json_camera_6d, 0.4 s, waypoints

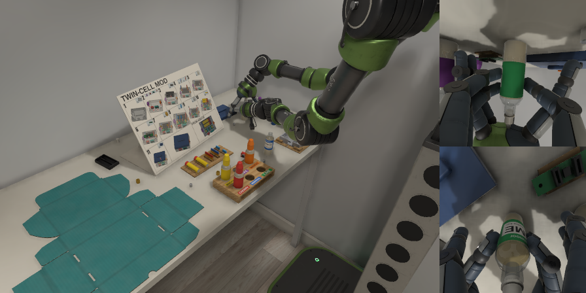R 115 -154 1452, -4 82 57, 96 -13 26, 126, tips 0 -75 146, 12 74 147, -12 74 146. L 116 -172 1435, -11 -15 98, -99 4 -10, 25, tips 0 21 145, 12 -21 146, -12 -20 146. Base. Camera 1545, 3 -82 -57
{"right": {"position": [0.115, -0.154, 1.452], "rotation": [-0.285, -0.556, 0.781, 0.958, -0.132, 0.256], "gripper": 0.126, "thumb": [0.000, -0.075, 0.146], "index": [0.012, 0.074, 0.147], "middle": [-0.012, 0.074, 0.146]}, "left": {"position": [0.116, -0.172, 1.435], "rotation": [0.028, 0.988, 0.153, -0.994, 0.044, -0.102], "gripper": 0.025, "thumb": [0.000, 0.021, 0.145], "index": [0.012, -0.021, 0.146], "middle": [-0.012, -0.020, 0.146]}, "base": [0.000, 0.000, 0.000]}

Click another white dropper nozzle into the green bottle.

{"right": {"position": [0.119, -0.137, 1.460], "rotation": [-0.287, -0.550, 0.785, 0.958, -0.137, 0.254], "gripper": 0.126, "thumb": [0.000, -0.075, 0.146], "index": [0.012, 0.074, 0.147], "middle": [-0.012, 0.074, 0.146]}, "left": {"position": [0.116, -0.172, 1.435], "rotation": [0.029, 0.988, 0.153, -0.994, 0.045, -0.101], "gripper": 0.010, "thumb": [0.000, 0.007, 0.140], "index": [0.012, -0.009, 0.142], "middle": [-0.012, -0.009, 0.143]}, "base": [0.000, 0.000, 0.000]}
